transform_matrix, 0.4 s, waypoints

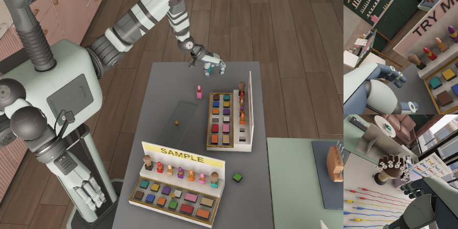R 462 -187 449, 0 0 -100, 100 0 0, 81, tips 13 -10 103, 18 89 104, 3 90 105, -11 90 102. L 252 590 149, 5 5 -100, -66 -75 -7, 39, tips 12 -14 105, 20 -65 105, 6 -65 105, -8 -34 55. Base. Camera 938 -328 1120, -51 47 -72, 75 65 -10
right matrix: 0.000 1.000 -0.002 0.462 1.000 0.000 0.000 -0.187 0.000 -0.002 -1.000 0.449; gripper: 0.081; thumb: 0.013 -0.010 0.103; index: 0.018 0.089 0.104; middle: 0.003 0.090 0.105; ring: -0.011 0.090 0.102
left matrix: 0.749 -0.661 0.054 0.252 -0.663 -0.747 0.051 0.590 0.007 -0.074 -0.997 0.149; gripper: 0.039; thumb: 0.012 -0.014 0.105; index: 0.020 -0.065 0.105; middle: 0.006 -0.065 0.105; ring: -0.008 -0.034 0.055
base: 0.000 0.000 0.000

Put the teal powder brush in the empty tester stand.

right matrix: 0.000 1.000 -0.001 0.462 1.000 0.000 -0.001 -0.187 -0.001 -0.001 -1.000 0.449
left matrix: 0.956 -0.278 0.094 0.184 -0.280 -0.960 0.009 0.655 0.088 -0.035 -0.996 0.130; thumb: 0.013 -0.014 0.105; middle: 0.005 -0.065 0.105
